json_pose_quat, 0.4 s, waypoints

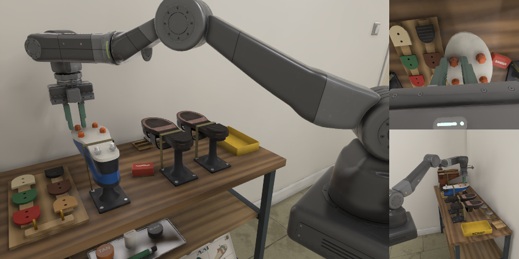R 758 306 175, 0 -1 -100, -23 -97 1, 24. Base. Camera 7 589 452, 64 -67 -37, -72 -69 1
{"arm": {"position": [0.758, 0.306, 0.175], "rotation": [0.003, 0.993, -0.116, -0.002], "gripper": 0.024}, "base": [0.000, 0.000, 0.000]}

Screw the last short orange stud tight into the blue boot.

{"arm": {"position": [0.758, 0.307, 0.175], "rotation": [0.003, 0.993, -0.118, -0.002], "gripper": 0.008}}
